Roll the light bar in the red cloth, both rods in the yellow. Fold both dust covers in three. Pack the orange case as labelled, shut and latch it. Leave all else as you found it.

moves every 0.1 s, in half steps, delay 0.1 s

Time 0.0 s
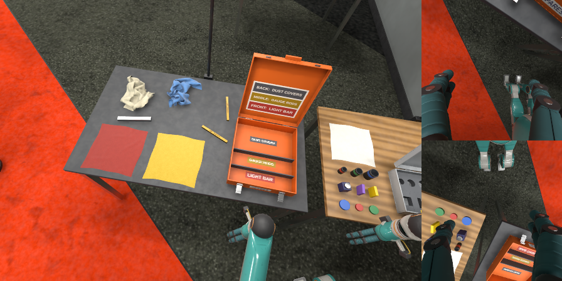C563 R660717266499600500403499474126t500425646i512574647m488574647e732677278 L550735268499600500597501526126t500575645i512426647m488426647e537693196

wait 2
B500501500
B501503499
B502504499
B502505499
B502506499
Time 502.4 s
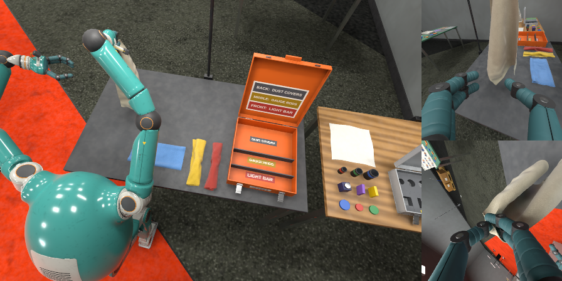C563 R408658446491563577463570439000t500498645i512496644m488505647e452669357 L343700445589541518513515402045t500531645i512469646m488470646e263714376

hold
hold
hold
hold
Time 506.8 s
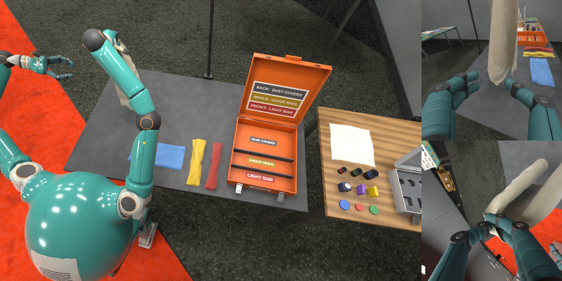C563 R408658446491563577463570439000t500498645i512496644m488505647e452669357 L343700445589541518513515402045t500531645i512469646m488470646e263714376

hold
hold
hold
hold
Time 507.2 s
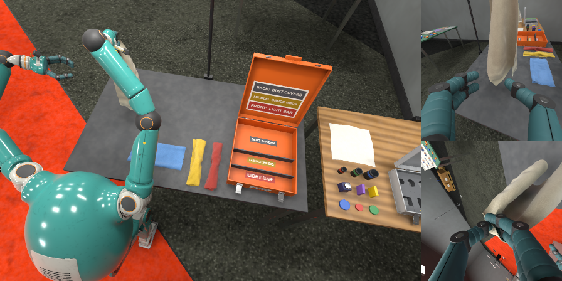C563 R408658446491563577463570439000t500498645i512496644m488505647e452669357 L343700445589541518513515402045t500531645i512469646m488470646e263714376

hold
hold
R499500498500492500500 L503504505499500498500
R497498495500486500500 L506510510499502498500
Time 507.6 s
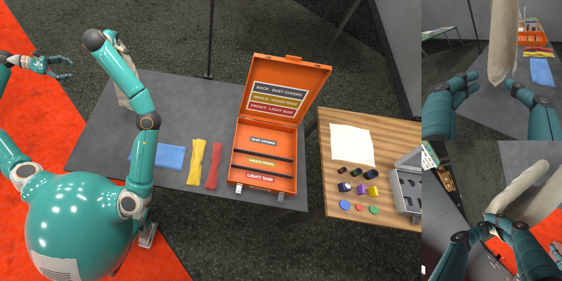C563 R408658446490563577464570439000t500498645i512496644m488505647e452669357 L343700445589541518513515402045t500531645i512469646m488470646e263714376

R497498495500482500500 L510514513498504497500
R495498496500482500500 L510514513
R495498496500482500500 L509512511498502497500
R494496494500482500500 L509512511498502497500
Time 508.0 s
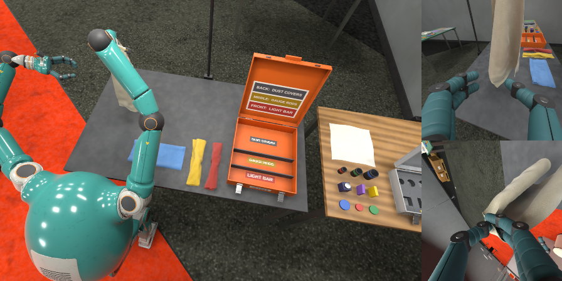C563 R407658445481563575472570434000t500498645i512496644m488505647e455671357 L345702448590539516512513402045t500531645i512469646m488470646e265716378

R497498495500482500500 L507512512499502498500
R497500495500482500500 L507512512499504498500
R497498495500482500500 L509512511498504497500
R494498494500482500500 L509512511
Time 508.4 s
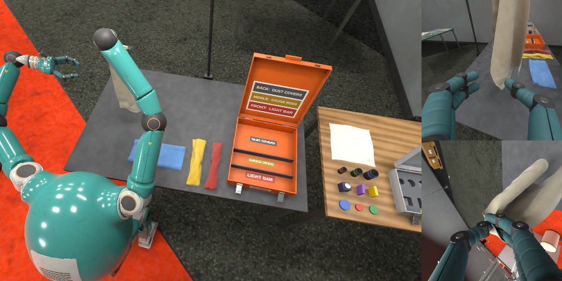C563 R406658444471563572481570431000t500498645i512496644m488505647e457672358 L347705450592538513510512401045t500531645i512469646m488470646e267718381

R494498494500482500500 L509512511499502498500
R494498494500482500500 L510512513498502497500
R497498495500482500500 L510512513498502497500
R495500496500480500500 L507512512498504497500
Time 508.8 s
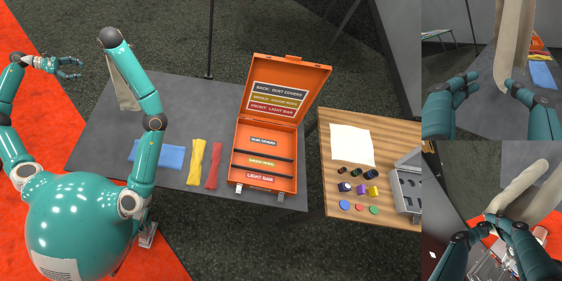C563 R405657442462563568490570429000t500499645i512496644m488505647e457673359 L349707453593536511508510401045t500531645i512469646m488470646e269719383

R494498494501480502500 L507512512
R494498494501482502500 L509512511499502498500
R497498495500482500500 L511512510498502497500
R495498496500482500500 L509512511498502497500
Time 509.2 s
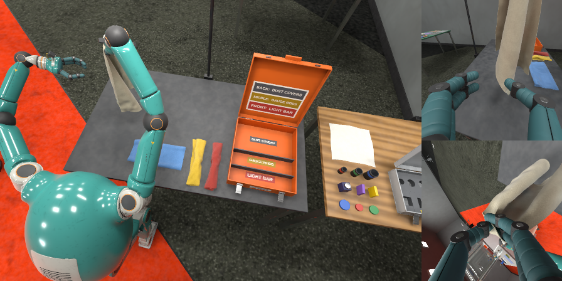C563 R404657441453562562499570429000t500499644i512496644m488505647e457675360 L351710455594534509506509401045t500531645i512469646m488470646e272721385

R494498494500482500500 L507512512500504496500
R494498494500482500500 L509512511
R495498496500482500500 L509512511499502498500
R495498496500482500500 L509512511498502497500
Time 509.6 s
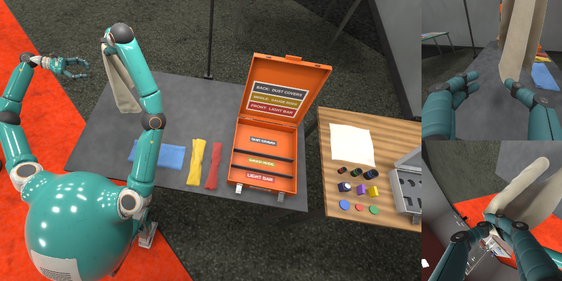C563 R402657440445562555509570429000t500499644i512496644m488505647e455675361 L353712457595532507504508400045t500531645i512469646m488470646e275723388

R495498496500482500500 L507512512498502497500
R495498496500484500500 L509512511499502498500
R498500497500490500500 L507506508499502498500
R499500498
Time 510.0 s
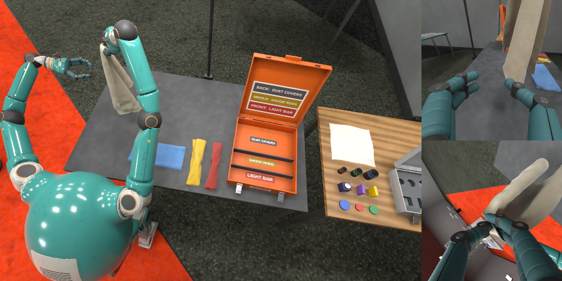C563 R401656439439563548517570431000t500499644i512496644m488505647e451674361 L355715460595530504502507400045t500531645i512469646m488470646e279725390

L500500500
hold
hold
hold
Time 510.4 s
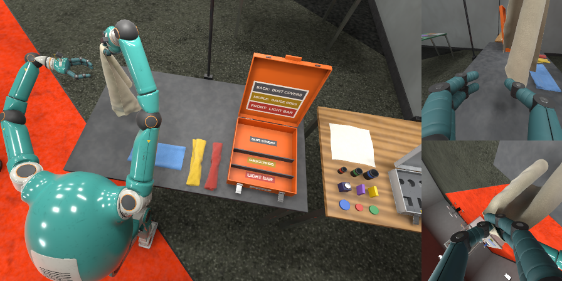C563 R401656439439563548517570431000t500499644i512496644m488505647e451674361 L355715460595530504502507400045t500531645i512469646m488470646e279725390

hold
hold
hold
hold
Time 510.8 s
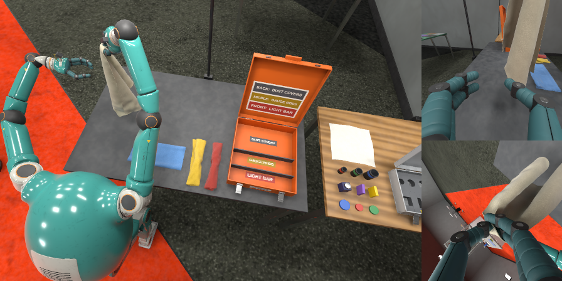C563 R401656439439563548517570431000t500499644i512496644m488505647e451674361 L355715460595530504502507400045t500531645i512469646m488470646e279725390

hold
hold
hold
hold
